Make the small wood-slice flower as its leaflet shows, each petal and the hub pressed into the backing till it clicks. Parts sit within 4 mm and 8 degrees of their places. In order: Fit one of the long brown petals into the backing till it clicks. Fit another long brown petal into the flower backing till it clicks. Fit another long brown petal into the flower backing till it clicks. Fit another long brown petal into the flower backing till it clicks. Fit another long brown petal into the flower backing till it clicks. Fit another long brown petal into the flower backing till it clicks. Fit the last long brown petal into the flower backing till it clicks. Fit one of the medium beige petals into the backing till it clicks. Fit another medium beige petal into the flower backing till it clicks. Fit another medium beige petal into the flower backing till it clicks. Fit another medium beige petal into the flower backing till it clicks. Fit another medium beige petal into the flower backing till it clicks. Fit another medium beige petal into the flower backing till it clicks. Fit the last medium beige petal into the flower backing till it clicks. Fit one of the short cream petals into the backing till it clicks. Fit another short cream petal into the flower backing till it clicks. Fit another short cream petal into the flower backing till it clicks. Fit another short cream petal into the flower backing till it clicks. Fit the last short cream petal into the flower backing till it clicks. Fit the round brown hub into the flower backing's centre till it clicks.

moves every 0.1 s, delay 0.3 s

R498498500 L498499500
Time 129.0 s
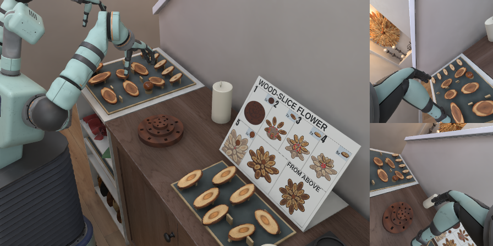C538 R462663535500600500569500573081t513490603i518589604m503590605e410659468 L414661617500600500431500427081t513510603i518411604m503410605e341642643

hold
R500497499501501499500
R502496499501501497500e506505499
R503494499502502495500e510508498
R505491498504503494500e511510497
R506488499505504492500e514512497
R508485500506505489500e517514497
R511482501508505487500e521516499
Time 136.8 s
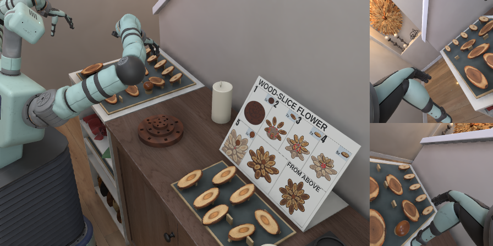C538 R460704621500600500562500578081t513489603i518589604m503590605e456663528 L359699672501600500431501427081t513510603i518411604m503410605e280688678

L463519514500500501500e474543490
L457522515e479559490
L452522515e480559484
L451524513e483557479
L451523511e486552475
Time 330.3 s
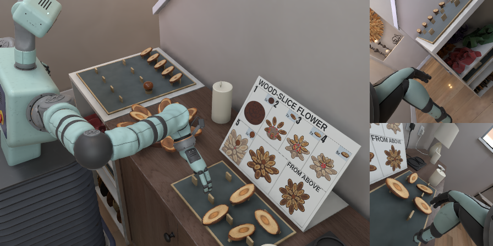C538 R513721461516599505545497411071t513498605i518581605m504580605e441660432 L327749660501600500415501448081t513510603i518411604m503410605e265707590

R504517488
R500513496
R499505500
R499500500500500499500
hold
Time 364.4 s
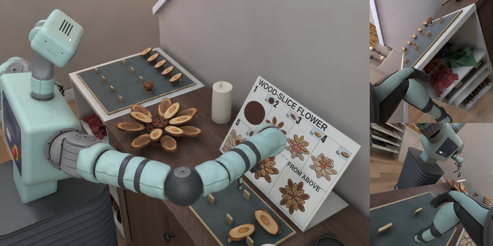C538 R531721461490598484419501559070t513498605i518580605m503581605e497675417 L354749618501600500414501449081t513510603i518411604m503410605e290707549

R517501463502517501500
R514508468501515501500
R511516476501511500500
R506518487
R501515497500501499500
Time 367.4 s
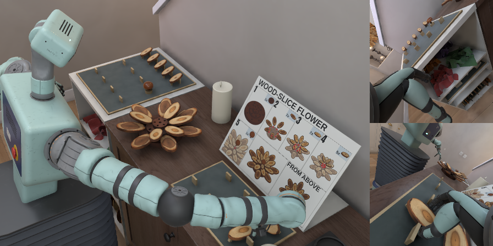C538 R540740437481598494448495585046t513508605i518566605m503568605e494684411 L354749618501600500414500449081t513510603i518411604m503410605e290707549

Rt500499500i500501500m500495500
Ri500501500m500495500
Rt500506500i500496500m500499500
Rt501516498i500490498m500498499
Rt501524496i499485497m501495498
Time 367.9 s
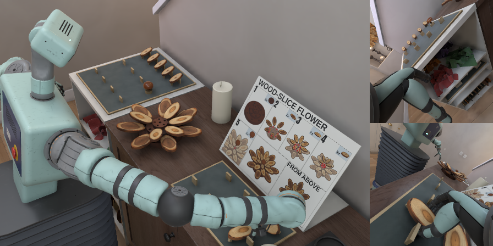C538 R540740437481598494448495585043t513508605i518565605m503561605e494684411 L354749618501600500414500449081t513510603i518411604m503410605e290707549

Rt501523496m501494498
Rt502524495i499484496m500491497
hold
R499497500
R499490500m501492498
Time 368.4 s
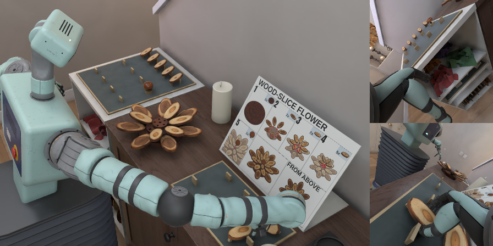C538 R540740437481598494448495585038t512511604i517562605m504562605e494684411 L354749618501600500414500449081t513510603i518411604m503410605e290707549

R499480500
R499469500
R498460502
R494457509500497499500
R488460519501494498500
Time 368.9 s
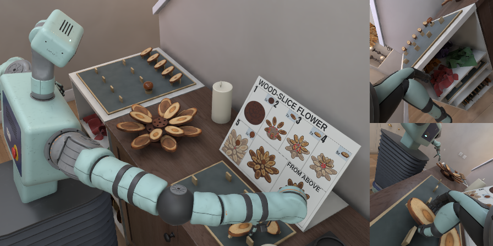C538 R540732437481598494448495585038t513511605i517562605m504561605e493680410 L354749618501600500414500449081t513510603i518411604m503410605e290707549

R481473531502491497500
R476488541502488495500
R474496545503487495500
R473498545504486495500
R473498545504486495500
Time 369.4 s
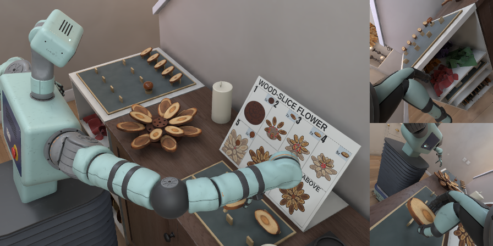C538 R533717451488599493437498577038t513511605i517562605m504561605e490673407 L354750618501600500414500449081t513510603i518411604m503410605e290707549

R473499546505487495500
R473499545505487495500
R473498545505486496500
R473499545505487496500
R474499545506487496500
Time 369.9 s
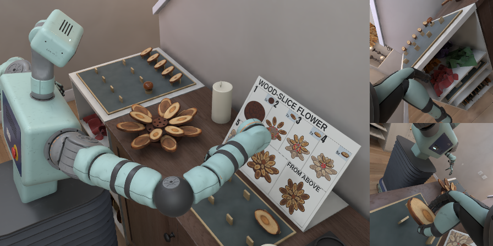C538 R519716476500600498419501558038t513511605i517562605m504561605e493675411 L354750618501600500414500449081t513510603i518411604m503410605e290707549

R474499545506486496500
R474499545506486496500
R474499545506487497500
R473499545506487497500
R474499545507486497500
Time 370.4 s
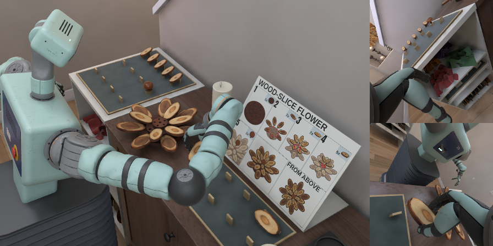C538 R505716501507599508406504535038t513511605i517562605m504561605e501681425 L354750618501600500414500449081t513510603i518411604m503410605e290707549

R474499544507486498500
R474499544507487498500
R474499544507487498500
R474499544507486498500
R475499544507486498500
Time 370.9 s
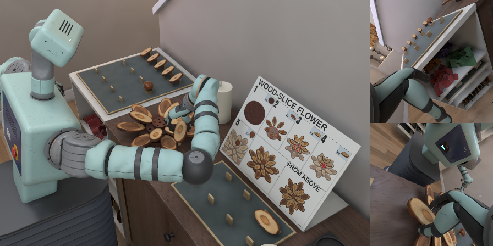C538 R491716527509597520401507510038t513511605i517562605m504561605e506685448 L354750618501600500414500449081t513510603i518411604m503410605e290707549

R475499545507487499500
R475499544508487500500
R475499544508487500500
R476500543507487499500
R478503538507488499500
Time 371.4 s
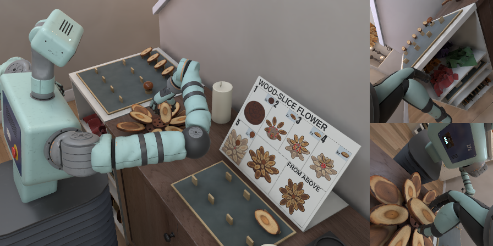C538 R477716552504594534402509485038t513511605i517562605m504561605e503685474 L354750619501600500414500449081t513510603i518411604m503410605e290707549

R482508531506491500500
R489512518504495500500
R496513506502498500500
R499509501
R499502499501500500500
